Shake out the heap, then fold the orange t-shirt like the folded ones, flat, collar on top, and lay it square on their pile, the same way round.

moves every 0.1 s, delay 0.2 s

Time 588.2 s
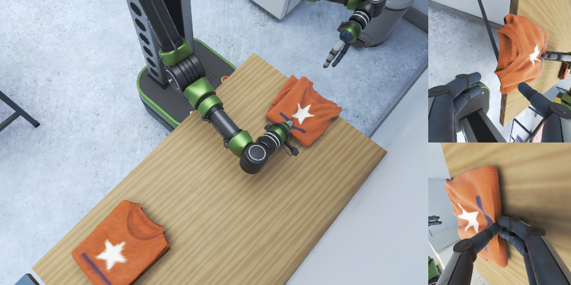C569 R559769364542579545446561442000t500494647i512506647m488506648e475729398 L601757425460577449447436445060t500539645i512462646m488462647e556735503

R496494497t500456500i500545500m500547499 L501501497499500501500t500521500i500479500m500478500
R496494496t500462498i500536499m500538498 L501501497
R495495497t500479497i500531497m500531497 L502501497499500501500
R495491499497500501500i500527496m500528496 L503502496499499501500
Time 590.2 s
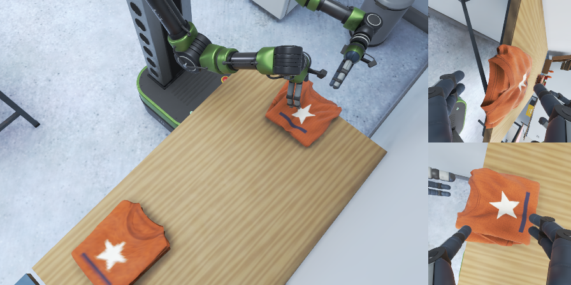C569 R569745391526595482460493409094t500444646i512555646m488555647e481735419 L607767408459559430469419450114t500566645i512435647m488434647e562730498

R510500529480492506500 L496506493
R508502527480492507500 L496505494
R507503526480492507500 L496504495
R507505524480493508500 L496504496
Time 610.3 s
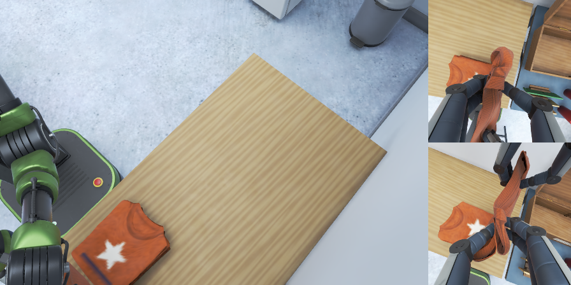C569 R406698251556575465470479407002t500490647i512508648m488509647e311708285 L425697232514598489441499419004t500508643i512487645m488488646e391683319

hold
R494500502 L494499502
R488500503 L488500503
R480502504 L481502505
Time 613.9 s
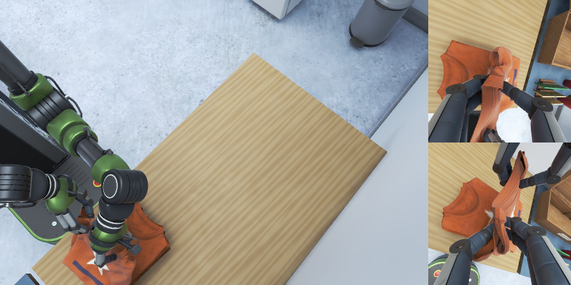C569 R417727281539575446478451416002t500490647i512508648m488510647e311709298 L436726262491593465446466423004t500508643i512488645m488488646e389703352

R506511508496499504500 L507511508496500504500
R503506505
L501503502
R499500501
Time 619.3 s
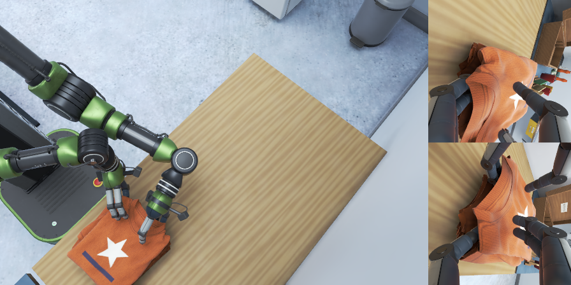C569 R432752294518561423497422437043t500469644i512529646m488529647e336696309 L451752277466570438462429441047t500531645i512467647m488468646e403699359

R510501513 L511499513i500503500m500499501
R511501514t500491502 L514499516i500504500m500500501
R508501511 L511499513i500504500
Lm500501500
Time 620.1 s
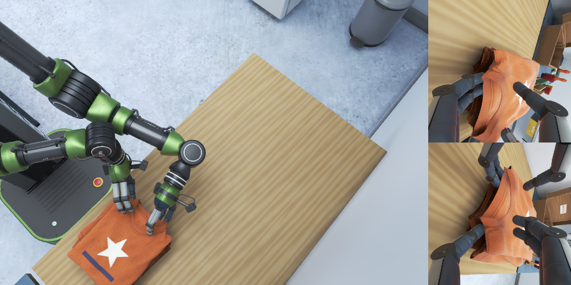C569 R436752299518561423497422437044t500468646i512529646m488529647e341693312 L456752283466570438462429441044t500531645i512471647m488469647e406697360

Rt500493501
Lm500501500
Rt500493501
R499502501501500499500t500483500i500509500m500509500 L500499502t500508500i500491500m500492500
R501503503504500497500t500476499i500514500m500514500 L503499505500500499500t500513500i500486500m500486500
R504504507507500494500t500474498 L507499509t500512500
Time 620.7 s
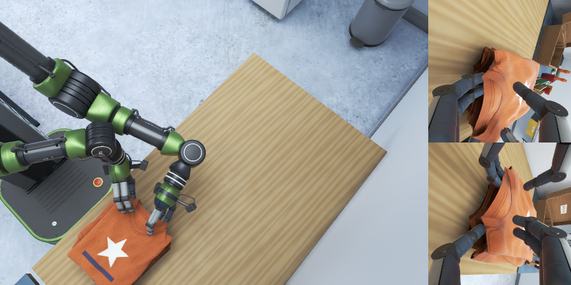C569 R436752299518562423497422437044t500469646i512529646m488529647e341693312 L456752283466570438462429441043t500531646i512471647m488471646e406697360

R505505510511500491500t500474498 L510500513501500499500m500490500
R506505511513500489500t500474498 L513499515502500498500m500491500
R507499509514500487500t500493499 L513495514503500497500m500497500
R505491508515500487500t500510501 L511489513505500495500m500501500
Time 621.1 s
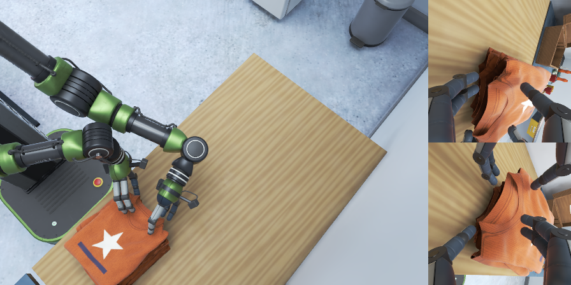C569 R437753301522567429492428431078t500447645i512542646m488542647e340694311 L459752286466571438462430440069t500543646i512458647m488458647e408697361

R503485507515500486500t500514502 L508483510507500493500
R500479505514500486500t500511501 L506477507509500492500m500501500
R497474501514499486500 L504473503510499491500
R495470498514499486500 L501471499511499490500
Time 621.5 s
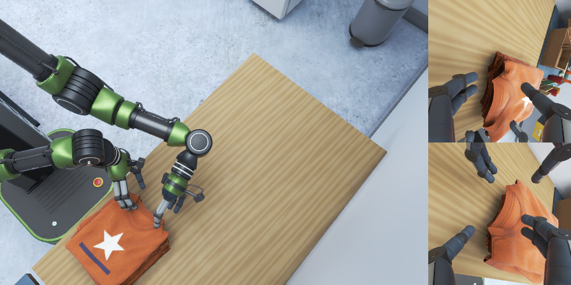C569 R440751305533574441482443420073t500452645i512543646m488543647e334698308 L463749290471576442458436436070t500544646i512457647m488457646e408697362

R492466495514499487500 L500469497511500490500
R489463492514499487500 L500467497511500489500
R487462490513500488500 L500468497511500490500
R485466486513501489500 L500470497510500491500
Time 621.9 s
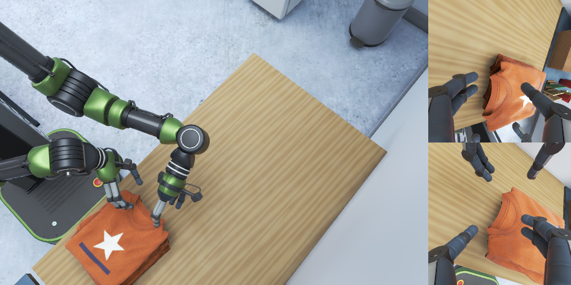C569 R439741304545576453475460412070t500456645i512543646m488543647e325703304 L465740290480586452451449429070t500544646i512457647m488457646e404699362

R481472481513503490500 L500473497509500493500
R478479476514505492500 L500478497507500494500
R477484472514507495500 L500483498505500496500
R476488470514508498500 L501487499503500497500
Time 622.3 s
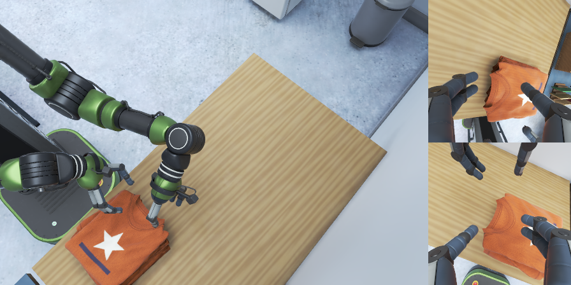C569 R434730300554576465470478407070t500456645i512543646m488543647e317707300 L465730290489592463447463424070t500544646i512457647m488457646e403699360

R476491468514508501500 L501489499502500498500
R476493467514507503500 L500491499
R477494467514507504500 L500492499501500498500
R477495466514507505500 L500494500
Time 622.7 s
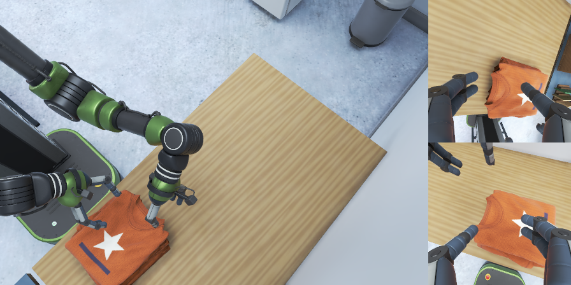C569 R426726290553580473462494408070t500456645i512543646m488543647e309709297 L466726289493594466446468422070t500544646i512457647m488457646e404699359

R477496467514507506500 L500495500501500499500
R478496466514507506500 L500496501
R478497466513507507500 L500497501501500499500
R478497466512507508500 L500497501
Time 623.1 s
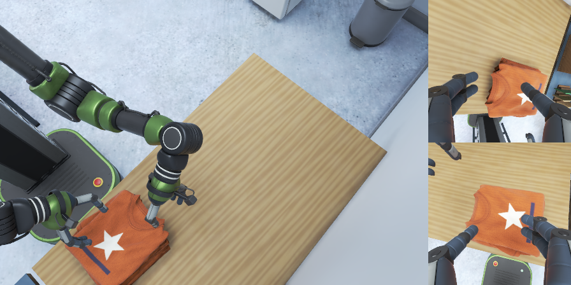C569 R419725279547587483454507411070t500456645i512543646m488543647e307710293 L466724289494594467445469422070t500544646i512457647m488457646e404698358

R478498466512507509500
R480498469511506508500 L500498501
R484498474509505507500
R488499482506503505500
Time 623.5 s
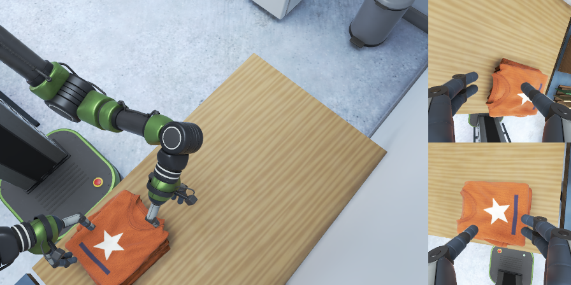C569 R412724268538592493446515417070t500456645i512543646m488543647e308709289 L467724289495594468445470422070t500544646i512457647m488457646e404698358

R493499490503502503500
hold
hold
hold
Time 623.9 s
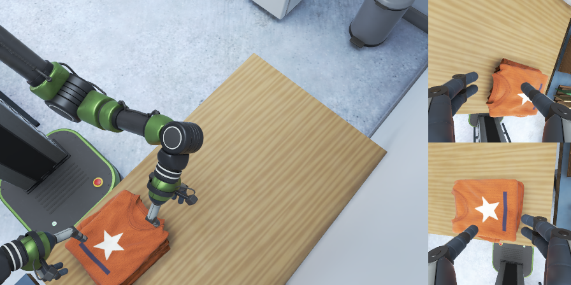C569 R408724262533595498443518420070t500456645i512543646m488543647e309709286 L467724290495595468445470422070t500544646i512457647m488457646e404698358

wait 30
R497500506500501501500t500496500i500504500m500504500
R496501513499501501500t500488500i500513500m500513500
R493503523498502502500t500480500i500520500m500520500
R492506530498503503500t500479501i500523500m500521500
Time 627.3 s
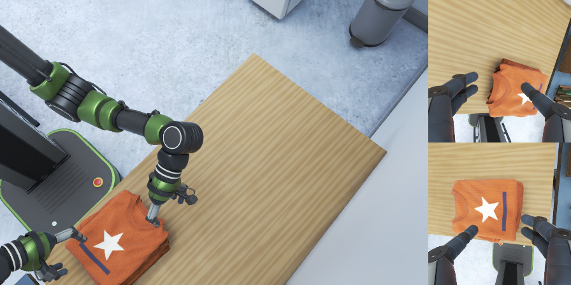C569 R408724262532595498442518420071t500455645i512544646m488544647e309709286 L467724290495594468445470422070t500544646i512457647m488457646e404698358

R491508535498504504500t500484500m500516499
R491510536498504505500
R491513536498504505500
R492515534499504505500
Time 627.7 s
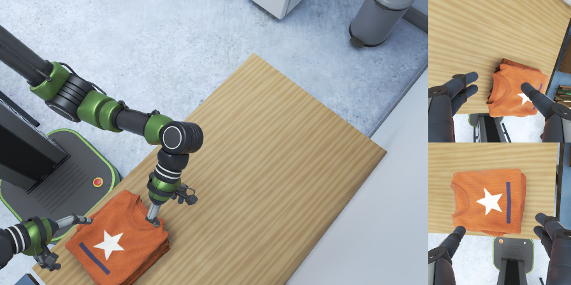C569 R406725269530595496440515422114t500434646i512566647m488565647e306710290 L467724290495595468445470422070t500544646i512457647m488457646e404698358

R492518533499503505500
R493519532499503505500
R493523531499503506500
R495525528500504506500
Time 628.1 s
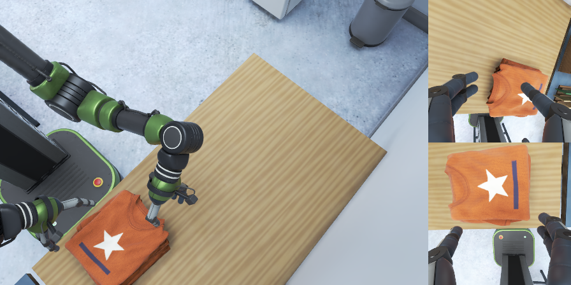C569 R403731282523597492435509425124t500429646i512570647m488570646e302711294 L467724290495594468445470422070t500544646i512457647m488457646e404698358

R495527525500503506500
R496529523501503505500
R496532519501502505500
R497534515502502505500
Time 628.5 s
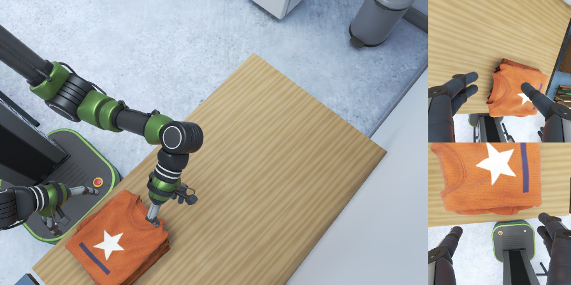C569 R402739292515598490431504427124t500429646i512570647m488570646e300712296 L467724290495594468445470422070t500544646i512457647m488457646e404698358

R499535511502501504500
R500535506503501504500
R500531503
R500524501502500502500
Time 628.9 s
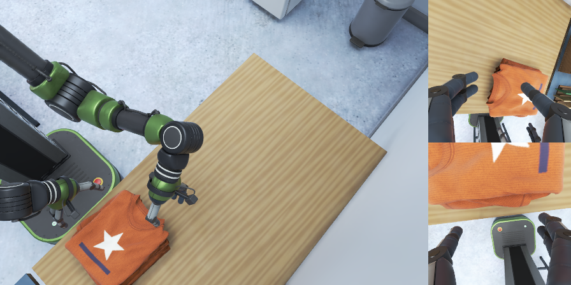C569 R401750297509599492430500429124t500429646i512570647m488570646e299712297 L467724290495594468445470422070t500544646i512457647m488457646e404698358

R499515500
hold
hold
hold
